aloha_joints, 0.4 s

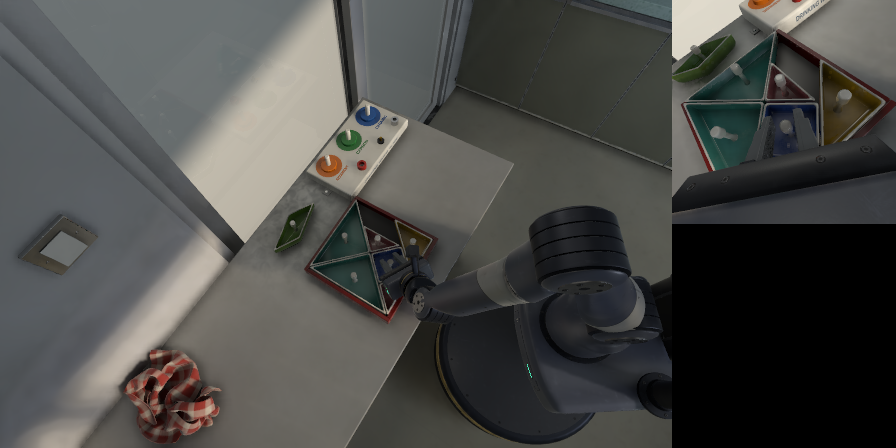R joints 6 38 113 89 -40 138, 467 -188 68, 31 -68 -66, -91 -42 1, 27. Torso joints 483. Base. Camera 515 139 1006, 8 -43 -90, -99 5 -11
[0.107, 0.663, 1.965, 1.559, -0.702, 2.415, 0.24, 0.483, 0.000, 0.000, 0.000]

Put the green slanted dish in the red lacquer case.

[0.144, 0.674, 1.794, 1.733, -0.704, 2.163, 0.35, 0.483, 0.000, 0.000, 0.000]
